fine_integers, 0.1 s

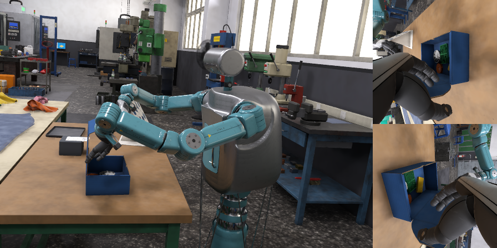R 570 -198 196, 64 11 -76, -21 98 -4, 50, tips 15 14 124, 21 79 125, 4 79 126. L 660 203 175, 52 -24 -82, 54 84 10, 50, tips 15 -14 124, 21 -79 125, 4 -79 125. Base. Camera 713 1450 577, -29 -94 -20, -96 27 9
57025,-19798,19595,-2765,24181,540,5029,1515,1385,12442,2098,7908,12549,412,7920,12572,66015,20265,17503,7541,24236,-979,4963,1526,-1447,12420,2125,-7874,12495,430,-7945,12516,0,0,0

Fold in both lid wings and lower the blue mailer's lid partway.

59358,-22114,19060,-4515,24382,1283,5076,1546,1394,12441,2078,7898,12558,409,7920,12576,66052,20278,17452,7513,24232,-960,5023,1506,-1494,12438,2122,-7877,12506,431,-7924,12528,5,-20,-5
